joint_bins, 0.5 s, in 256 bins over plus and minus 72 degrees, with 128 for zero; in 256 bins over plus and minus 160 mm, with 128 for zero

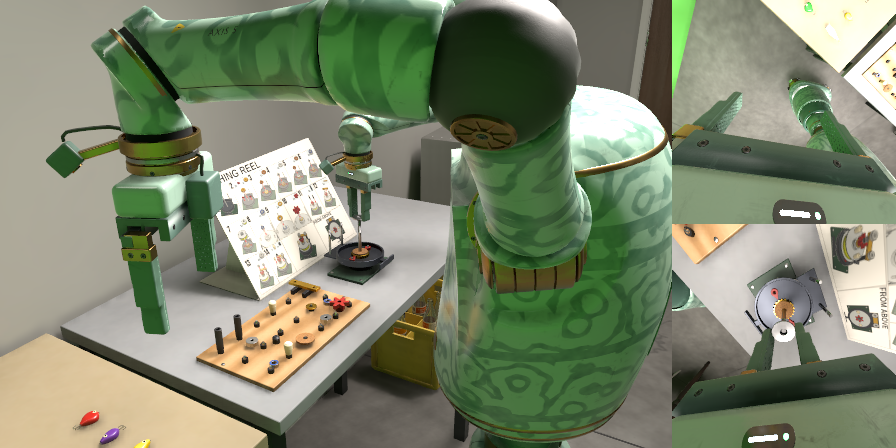R joints 75 93 -79 116 -123 96 -59, 340 -474 146, 0 0 -100, 79 -62 0, 30. L joints -3 133 18 105 164 -103 55, 390 372 401, 0 0 -100, 0 -100 0, 110. Torso joints 363. Base. Camera 148 848 670, 17 -91 -38, -98 -17 -4

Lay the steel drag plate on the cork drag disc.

127 127 127 127 128 126 129 47 128 128 128 128 128 128 128 255 128 128 128 128
